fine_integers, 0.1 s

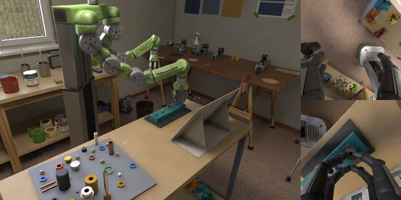R 584 46 86, 0 0 -100, 97 23 0, 13, tips 19 -13 146, 18 16 147, -18 5 143, -18 -6 143. L 345 402 167, 0 0 -100, 0 -100 0, 126, tips 18 74 147, 18 -74 147, -18 -74 147, -18 74 147. Base. Camera 597 -1323 751, -14 89 -44, 99 17 2
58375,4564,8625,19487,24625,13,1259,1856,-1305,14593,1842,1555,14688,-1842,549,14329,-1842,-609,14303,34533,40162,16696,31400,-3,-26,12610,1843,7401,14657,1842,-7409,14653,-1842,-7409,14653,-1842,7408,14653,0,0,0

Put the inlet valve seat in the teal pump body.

58413,4557,8637,19482,24622,25,0,1856,-655,14292,1842,305,14138,-1842,299,14179,-1842,-359,14153,34558,40151,16692,31409,-2,-13,12610,1842,7401,14657,1842,-7409,14653,-1842,-7409,14653,-1842,7408,14653,-3,0,2
